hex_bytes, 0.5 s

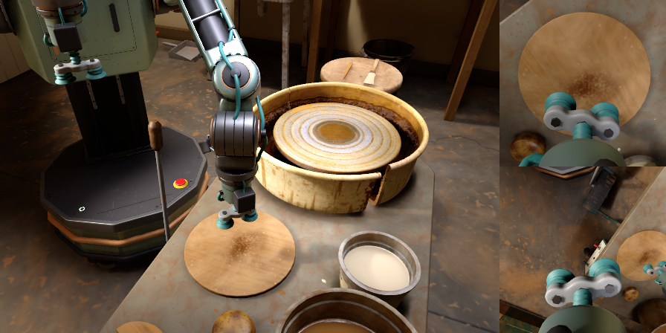R -283 273 593, 0 100 0, 92 0 38, 40. L -27 515 500, -1 100 0, 92 1 39, 40. Camera 1069, 0 62 79, 100 1 0

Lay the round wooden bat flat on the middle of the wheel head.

8008008008008008000007EA7F499780D7FB7FB000
